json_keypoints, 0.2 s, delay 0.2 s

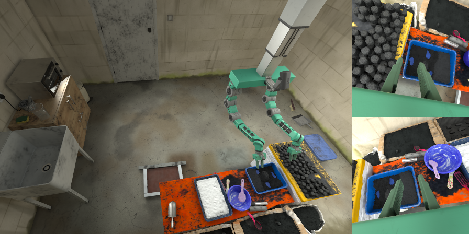R 707 -172 786, 71 0 -71, 1 -100 0, 36. L 699 182 792, 54 0 -84, 1 -100 0, 36. Base. Camera 1057 -1126 2209, -59 17 -79, 20 98 6
{"right": {"points": [622.3, -172.1, 871.0, 707.0, -143.4, 786.2, 707.3, -199.7, 786.2]}, "left": {"points": [634.3, 181.7, 893.2, 699.5, 154.0, 792.3, 699.0, 210.4, 792.3]}, "base": [0.0, 0.0, 0.000]}

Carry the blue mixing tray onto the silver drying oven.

{"right": {"points": [622.5, -172.1, 830.2, 707.2, -143.4, 745.4, 707.6, -199.7, 745.4]}, "left": {"points": [634.4, 181.7, 853.5, 699.6, 154.1, 752.7, 699.2, 210.5, 752.7]}, "base": [0.0, -0.1, 0.000]}
